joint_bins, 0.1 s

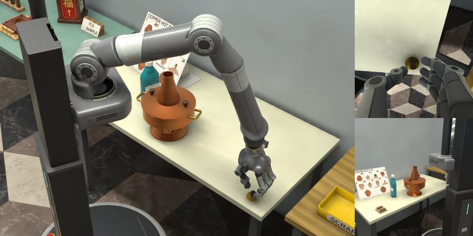R joints 33 64 3 96 -23 19 41, 538 -300 68, 5 -9 -100, 50 -86 10, 30, tips 0 -28 176, 30 26 179, 0 26 178, -30 26 178. Torso joints 851. Base. Camera -274 -1460 1546, 31 71 -64, 92 -40 0

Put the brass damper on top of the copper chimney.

128 133 127 125 129 126 128 30 128 121 127 128 135 127 128 135 127 128 136 127 128 128 128 128
